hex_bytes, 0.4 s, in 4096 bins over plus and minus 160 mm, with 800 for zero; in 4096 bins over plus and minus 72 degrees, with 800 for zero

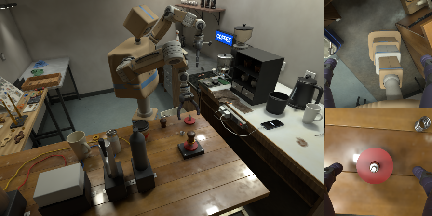R 129 676 935, 11 94 -33, -94 0 -34, 109, tips 0 -63 147, 0 63 147. L 222 456 1265, 0 100 0, -19 0 -98, 126, tips 0 75 146, 0 -74 147. Base. Camera 1829, -3 55 84, 100 5 0

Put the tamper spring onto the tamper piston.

A5A88D42E7E47FD8655688008737FF8007297FB7FB8007FE800800800000800800800800800800800800800
